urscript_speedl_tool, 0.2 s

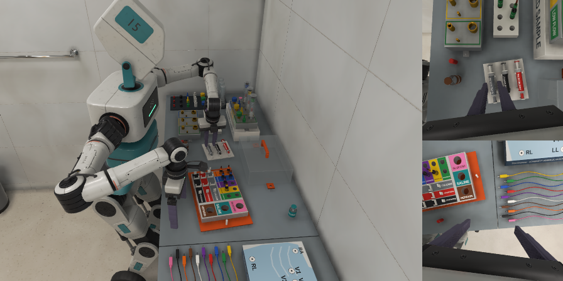R -95 826 750, 0 100 0, -13 0 -99, 128. L 13 935 1296, -5 98 20, 97 0 25, 28. Base. Camera 994, 1 58 82, 100 -2 0

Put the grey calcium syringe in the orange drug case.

speedl(in_tool([0.000, 0.000, 0.000, 0.00, 0.00, 0.00]), a=5) # right
rq_move(0) # right
speedl(in_tool([0.004, -0.003, 0.004, 0.00, -0.03, -0.02]), a=5) # left
rq_move(199) # left
set_base([0.000, 0.000, 0.00])
